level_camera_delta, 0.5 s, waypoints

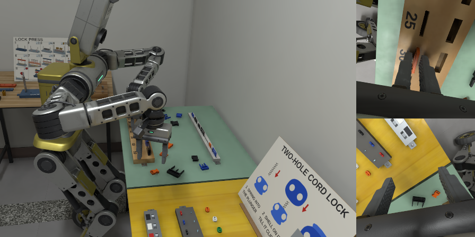R -46 568 831, 0 100 -1, -98 0 21, 70. L -161 750 1339, 0 100 0, 98 0 22, 13. Base. Camera 790, 3 45 89, 100 -7 0

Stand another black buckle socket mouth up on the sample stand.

L508472505500494502498 B500500500
